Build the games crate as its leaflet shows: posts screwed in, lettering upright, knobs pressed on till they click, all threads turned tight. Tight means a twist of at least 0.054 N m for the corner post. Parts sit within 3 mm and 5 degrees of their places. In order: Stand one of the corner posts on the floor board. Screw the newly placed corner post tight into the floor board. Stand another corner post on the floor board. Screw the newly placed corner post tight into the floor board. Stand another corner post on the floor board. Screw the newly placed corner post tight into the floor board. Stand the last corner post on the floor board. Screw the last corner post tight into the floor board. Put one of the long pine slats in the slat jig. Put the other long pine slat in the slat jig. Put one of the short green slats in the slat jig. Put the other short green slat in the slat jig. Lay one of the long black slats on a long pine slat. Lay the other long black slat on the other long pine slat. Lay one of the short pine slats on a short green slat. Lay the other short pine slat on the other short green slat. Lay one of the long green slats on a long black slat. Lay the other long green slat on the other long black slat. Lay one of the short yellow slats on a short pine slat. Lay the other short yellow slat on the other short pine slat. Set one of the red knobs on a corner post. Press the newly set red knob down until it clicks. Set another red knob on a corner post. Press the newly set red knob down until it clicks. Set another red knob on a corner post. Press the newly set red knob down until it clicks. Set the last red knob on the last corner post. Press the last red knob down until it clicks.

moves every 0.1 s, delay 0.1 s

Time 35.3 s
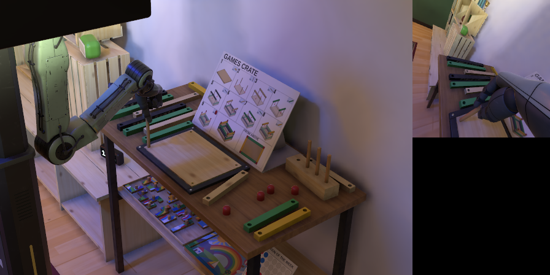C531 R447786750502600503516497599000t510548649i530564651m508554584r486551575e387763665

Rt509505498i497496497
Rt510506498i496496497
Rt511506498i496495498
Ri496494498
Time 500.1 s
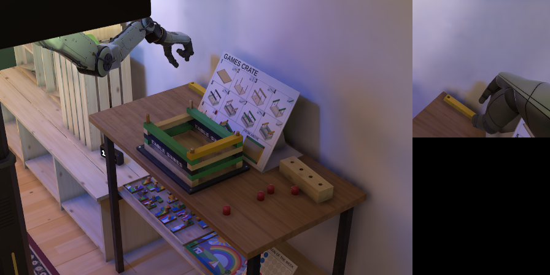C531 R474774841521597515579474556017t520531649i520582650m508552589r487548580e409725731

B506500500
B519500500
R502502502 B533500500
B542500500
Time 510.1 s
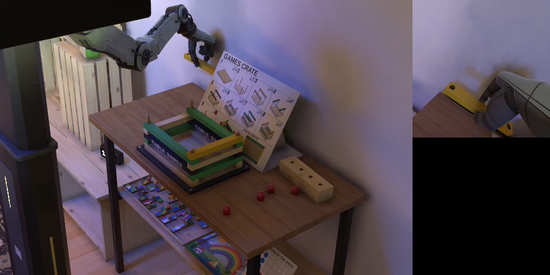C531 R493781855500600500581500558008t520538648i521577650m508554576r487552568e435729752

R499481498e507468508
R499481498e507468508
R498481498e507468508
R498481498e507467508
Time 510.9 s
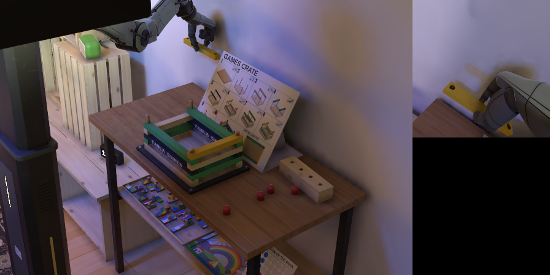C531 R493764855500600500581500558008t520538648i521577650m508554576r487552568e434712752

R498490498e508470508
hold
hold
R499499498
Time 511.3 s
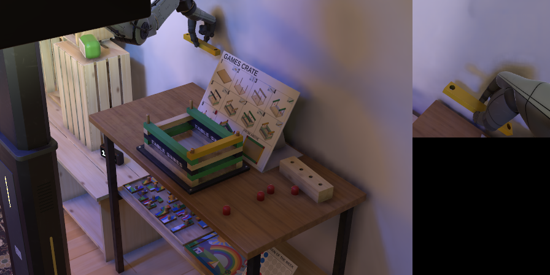C531 R493761855500600500581500558008t520538648i521577650m508554576r487552568e434705752

hold
hold
R497490493500496500500
R495481487500491500500
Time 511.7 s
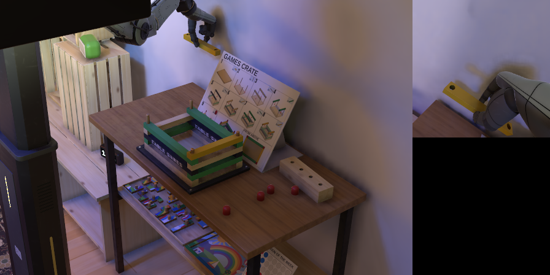C531 R493760854500600500581500559008t520538648i521577650m508554576r487552568e434706752

R493478480500488500500
R491477476500487500500
R490478473500486500500
R489481468500484500500
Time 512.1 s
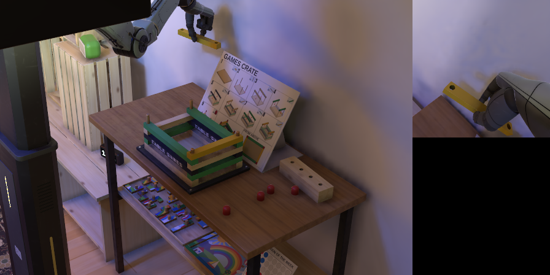C531 R490750846501600500569499573008t520538648i521577650m508554576r487552568e434714744

R487486463499482501500t503521493
R485493459499481501500
R485499458499481501500
R486506459499481501500
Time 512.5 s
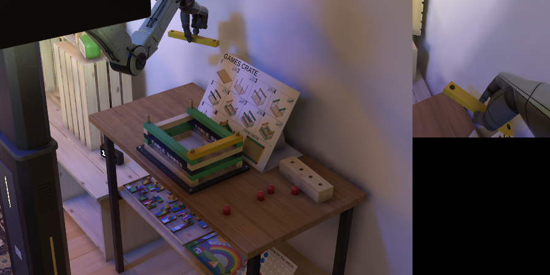C531 R485745830501600501547499588008t520538648i521577650m508554576r487552568e433723732

R486510460499480501500
R486514461499480501500
R486517462499481501500
R487519463499481501500
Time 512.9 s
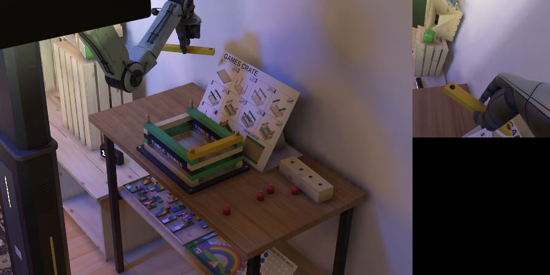C531 R479750813501600501519499598008t520538648i521577650m508554576r487552568e431731719

R487520463499481501500
R487520464500481501500
R487521463500480500500
R487522463499480500500
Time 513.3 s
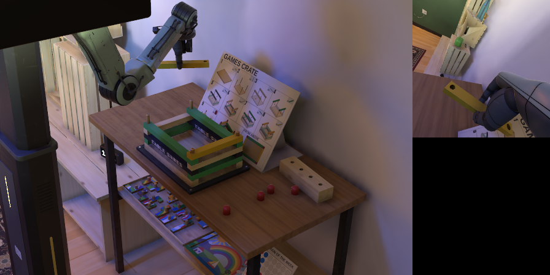C531 R473758798501600501491499600008t520538648i521577650m508554576r487552568e428736707

R486522462499481501500
R486522461499481501500
R486521460499481501500
R485519460499481500500
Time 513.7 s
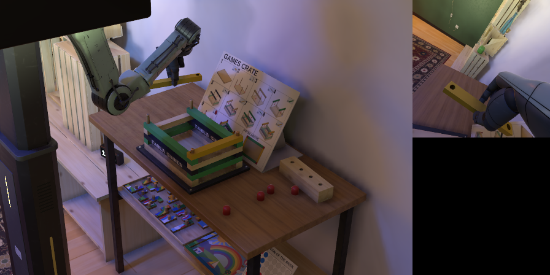C531 R468767781501600501462500593008t520538648i521577650m508554576r487552568e423740698

R486516462499483500500
R489511469499487501500
R492507479499491501500
R496504489
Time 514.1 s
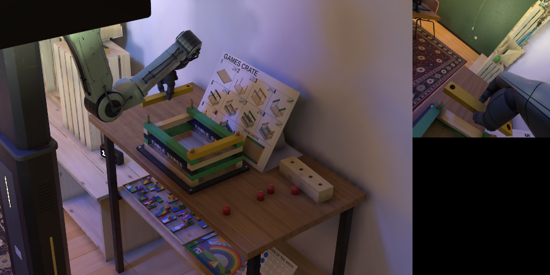C531 R463773767500600501443499582008t520538648i521577650m508554576r487552568e418742691

hold
hold
hold
R498500499
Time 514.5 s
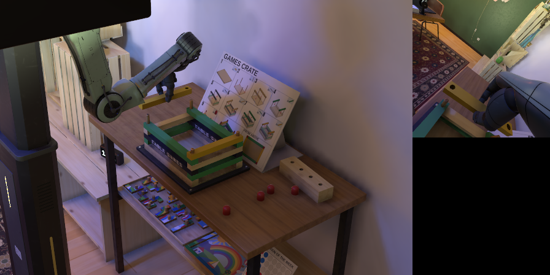C531 R462773765500600500441500581008t520538648i521577650m508554576r487552568e418742690

R500501498
R505506496500501500500
R509510495
R507513495501501500500
R504513497
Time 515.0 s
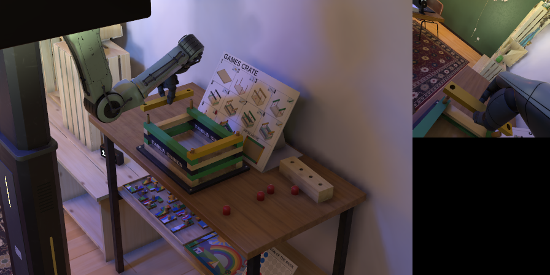C531 R465776764500600500442500581008t520538648i521577650m508554576r487552568e418742690

R501511498
R499508499
hold
hold
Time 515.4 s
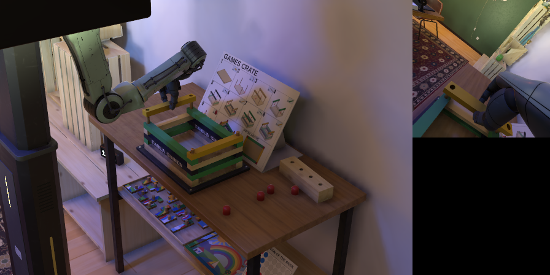C531 R466780764500600501442499581008t520538648i521577650m508554576r487552568e418742689

hold
hold
R499502499
R499505499
R499506499
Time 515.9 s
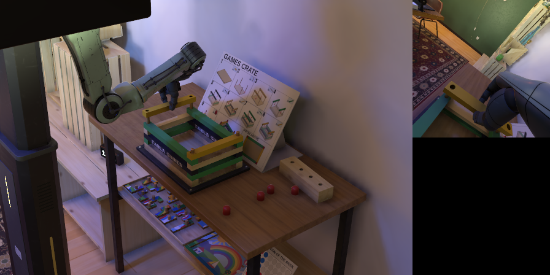C531 R466781764500600501442499581008t520538648i521577650m508554576r487552568e418742689

R499506499
R499506499
R499506499
R499506499
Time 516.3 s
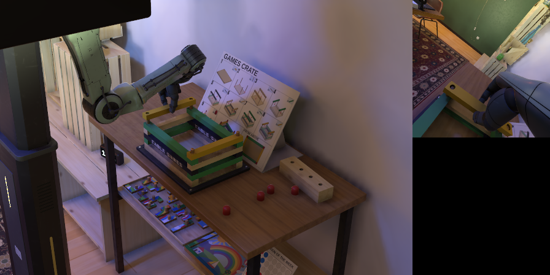C531 R466783764500600501442499582008t520538648i521577650m508554576r487552568e417742689

R499506499
R499505499
R499505499
R499506499
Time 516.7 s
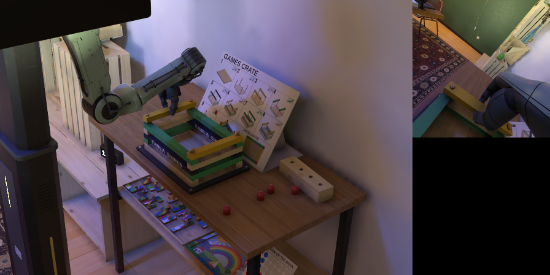C531 R466786764500600501442499581008t520538648i521577650m508554576r487552568e417742689

R499506499
R499504499
hold
hold
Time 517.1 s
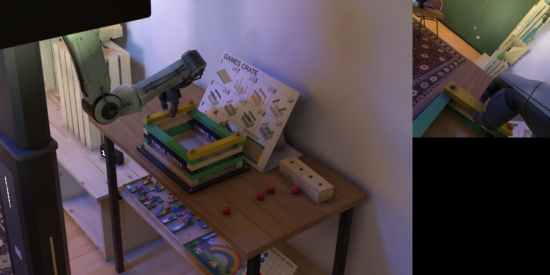C531 R466788764500600501442499582008t520538648i521577650m508554576r487552568e417742689

Rt502517495i503482495
Rt501507498i501493498
Rt500499500i500501500
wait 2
Rt500499500i500501500
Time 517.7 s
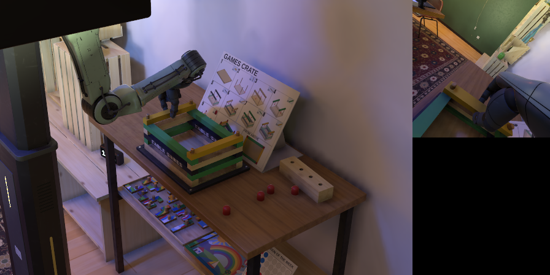C531 R466788763500600501442499582012t520535649i520579650m508554576r487552568e417742688

Rt500498500i499502500
Rt500496500i499503500
Rt500497500
Rt500497500i500501500m500499506r500498505
Rm500498509r500497508
Rm500498509r500497508
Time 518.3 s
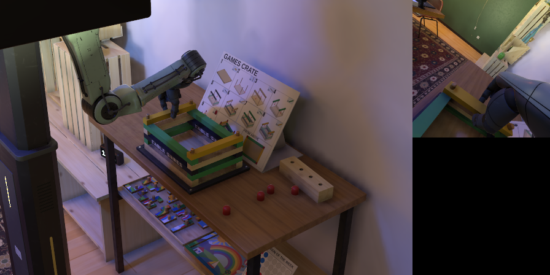C531 R466788764500600501442499582016t520532649i520582650m508553577r487551569e417742688

Rt500499500m500498505r500499506
Rm500500503r500500504
Rm500501502
R499499499t500499500i500501500m500501502
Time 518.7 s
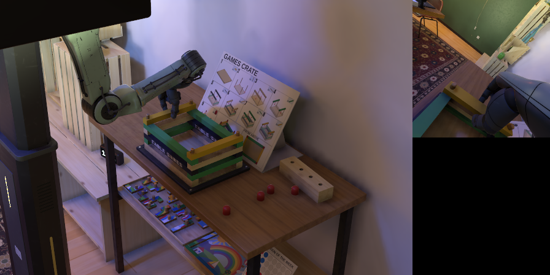C531 R466788764500600501442499582016t520531648i520582650m508551586r487549578e417742688

R499491499m500501502
R501481498501501500500m499501502
R512477488500506500500
R525478476500512500500
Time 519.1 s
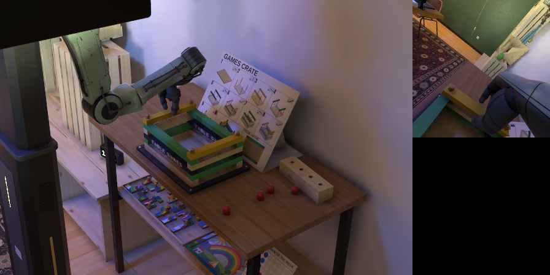C531 R466784763500600502443499582018t519530648i520583650m508552589r487549579e417742689

R533483468500515500500
R537487464500517500500
R539490463499518500500
R539492464499518500500
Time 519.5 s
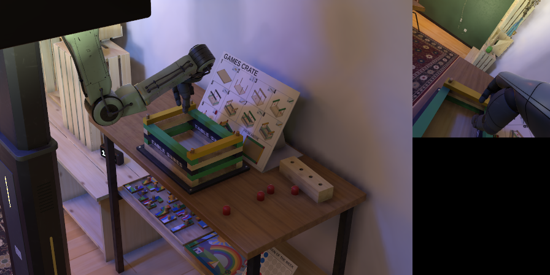C531 R480775751500600502461498592019t519530648i520583650m508552589r487549579e419742686

R539494464499519500500
R539496464499519500500
R539498464499519500500
R539500464499519499500
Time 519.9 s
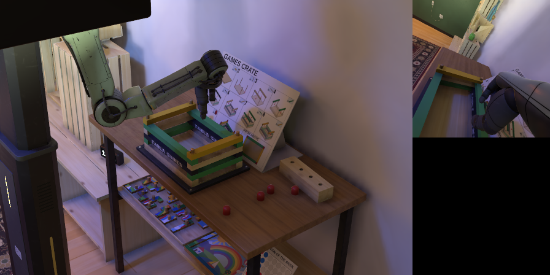C531 R497772735500600502489498599019t519530648i520583650m508552589r487549579e424741683

R538502464499519499500
R537504464499519500500
R538506465499519500500
R538508465499519499500
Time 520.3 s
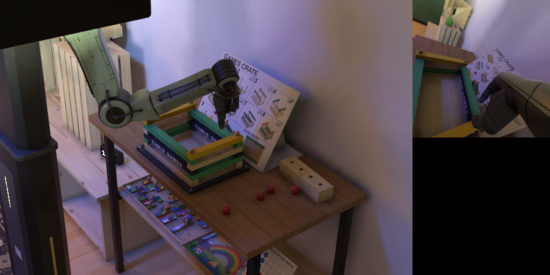C531 R514772720500600501518499598019t519530648i520583650m508552589r487549579e429740680

R537512465499519499500
R536516466499519499500
R536520467499519499500
R535525468499519499500
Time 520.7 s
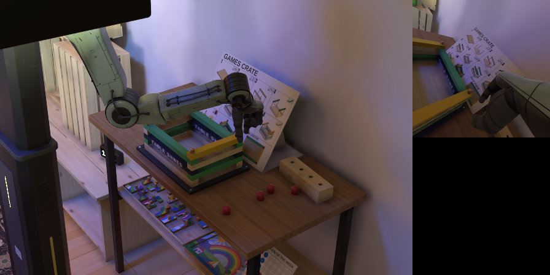C531 R531777705499600501545499589019t519530648i520583650m508552589r487549579e436738677

R532532470499518499500
R528538473500518499500
R523541478500518498500
R517542483499516498500
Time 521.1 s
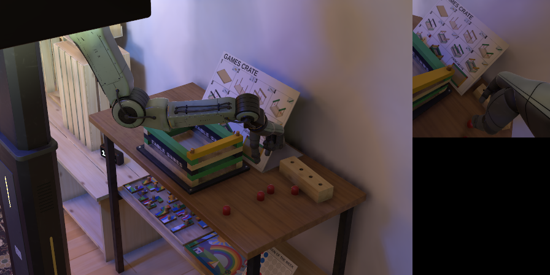C531 R546790692499600501568500574019t519530648i520583650m508552589r487549579e441736674

R510536489499512499500
R505526494499508499500
R501515497499505499500
hold
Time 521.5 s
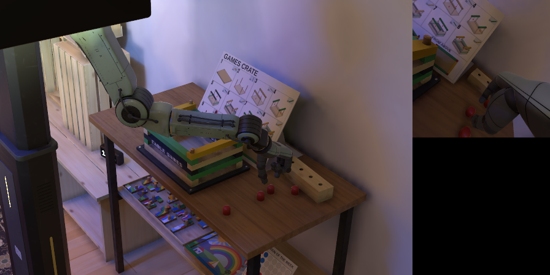C531 R551805686499600501580500560019t519530648i520583650m508552589r487549579e444735673

R498501500
hold
R499502500
R499510503500499499500
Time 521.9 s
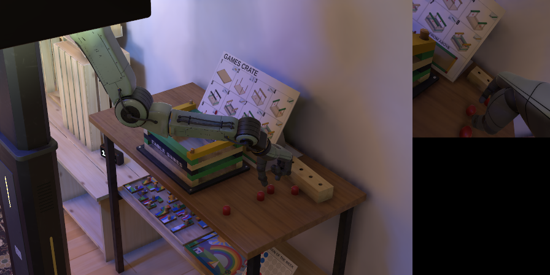C531 R551807686500600501581500558019t519530648i520583650m508552589r487549579e443735673

R499518506499499499500
R499521505
R499518501
R499511499
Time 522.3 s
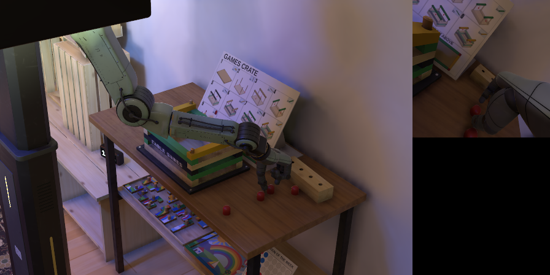C531 R552813688500600500581500559019t519530648i520583650m508552589r487549579e444735674

hold
hold
hold
hold
hold
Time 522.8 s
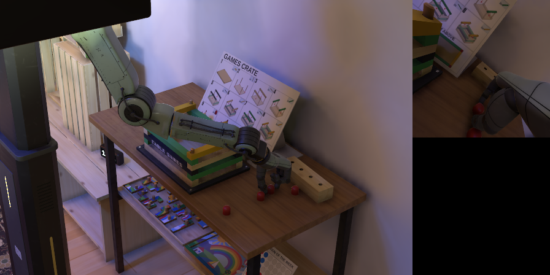C531 R552816688500600500581500559019t519530648i520583650m508552589r487549579e445735674

Rt500503500i500496500
Rt500505500i500495500
Ri500494500
Rt500504500i500494500
Rt500503500i501494500
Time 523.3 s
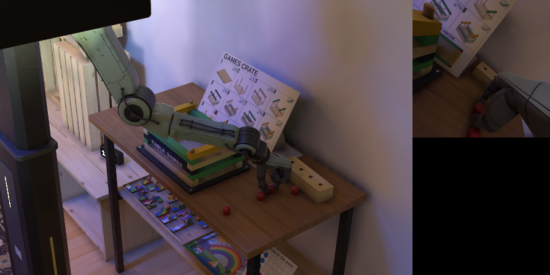C531 R552816688500600500581500559012t520534648i521579650m508552589r487549579e445735674

Rt500503500i500497500
Rt500503499i500495498
Rt501508498i501491497m500500497r500500497
Rt501512496i502487496m501500496
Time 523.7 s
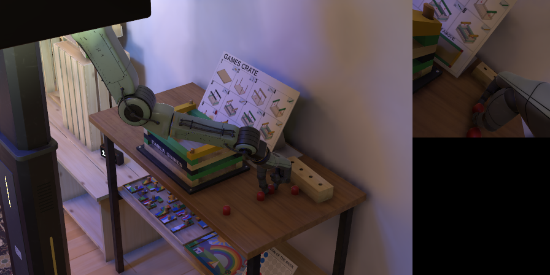C531 R552816688500600500581500559009t520535649i521575650m508552589r487549579e445735674

Ri502489497r500500496
Rt501513497i502489497m500500496r500500497
Rt501512497m500500496r500500497
Rm500500496r500500497
